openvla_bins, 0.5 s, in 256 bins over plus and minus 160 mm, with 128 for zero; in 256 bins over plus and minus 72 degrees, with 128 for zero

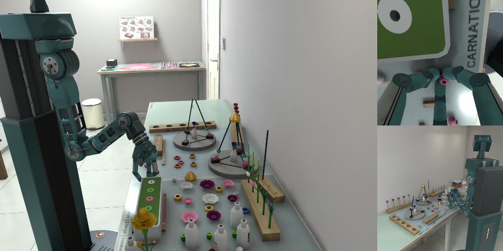R -160 209 1132, 3 93 36, -84 -17 51, 11, tips 0 -11 152, 12 7 152, -15 9 155. Base. Camera 620, -3 -93 -36

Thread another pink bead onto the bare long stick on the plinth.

132 106 122 131 133 130 0 128 128 128 138 134 133 128 128 128 128 128 128
